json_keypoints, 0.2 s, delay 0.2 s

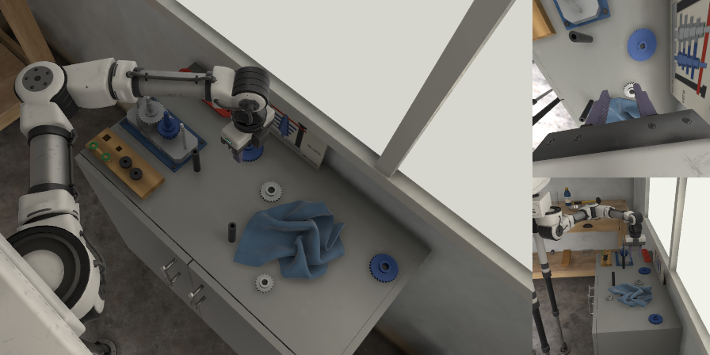R 691 41 150, 0 0 -100, 100 0 0, 42. Base. Camera 292 -293 1081, 37 25 -90, 67 -73 7
{"arm": {"points": [690.9, 40.7, 270.3, 660.1, 41.4, 150.3, 722.3, 41.2, 150.4]}, "base": [0.0, 0.0, 0.000]}

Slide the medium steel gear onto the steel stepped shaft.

{"arm": {"points": [708.5, -23.8, 210.3, 678.0, -24.6, 90.1, 740.2, -24.0, 90.5]}}
